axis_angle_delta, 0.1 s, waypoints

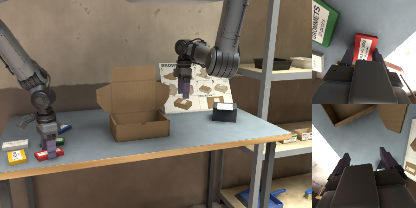R 394 -208 172, 0 0 -100, 98 -18 0, 91. L 270 383 15, 0 0 -100, -94 -34 0, 55. Base. Camera -779 305 467, 92 -30 -26, -31 -95 0

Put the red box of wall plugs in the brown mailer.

left position: 0.0 -0.1 0.3; rotation: -0.01 0.03 1.00 0.5; gripper: 4.5
base: 0.0 0.0 0.0
